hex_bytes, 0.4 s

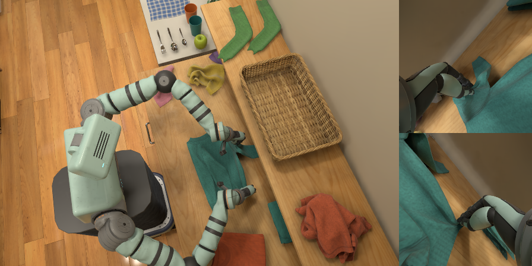R 173 1297 239, 14 99 6, 91 -15 38, 0, tips 10 38 103, 18 38 104, 3 43 107. L 131 1243 458, 0 100 0, -95 0 -30, 0, tips 12 -31 105, 18 -42 106, 4 -41 105. Base. Camera 2130, -3 93 38, 100 4 0

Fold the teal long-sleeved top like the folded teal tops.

80079A7C96B27F87FEFF180A8077F48008008008008008008219CE78A7FE8057B5FFF800800800800800800800800800800800800
